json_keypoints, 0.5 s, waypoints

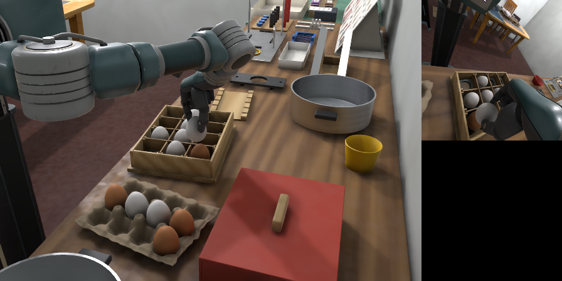R 462 36 132, 0 0 -100, -77 63 -1, 19, tips 16 24 124, 14 71 125, 6 45 63, -10 43 56, -22 42 51. Base. Camera 751 -740 566, -27 82 -50, 95 31 0
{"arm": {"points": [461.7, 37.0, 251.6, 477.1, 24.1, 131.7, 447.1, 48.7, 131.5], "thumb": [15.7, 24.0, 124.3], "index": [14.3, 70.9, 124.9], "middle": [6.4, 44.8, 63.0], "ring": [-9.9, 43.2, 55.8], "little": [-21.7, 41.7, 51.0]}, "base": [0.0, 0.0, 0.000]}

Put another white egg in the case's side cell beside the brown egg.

{"arm": {"points": [464.9, 102.1, 226.8, 474.3, 94.6, 106.8, 456.4, 110.0, 106.8], "thumb": [17.5, 47.0, 117.3], "index": [17.9, 48.0, 118.1], "middle": [6.4, 44.0, 63.5], "ring": [-10.0, 42.8, 55.9], "little": [-21.3, 41.7, 51.0]}, "base": [0.0, 0.1, 0.000]}
